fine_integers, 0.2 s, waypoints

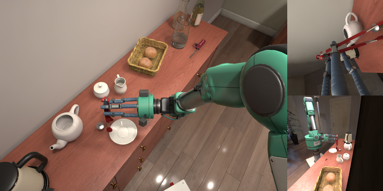R 618 139 234, 47 87 -14, 32 -31 -90, 40. Camera 210 218 930, 47 -30 -83, -46 -89 6
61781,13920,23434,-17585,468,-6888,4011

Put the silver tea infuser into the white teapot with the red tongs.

61998,14159,23801,-17742,411,-6816,3886
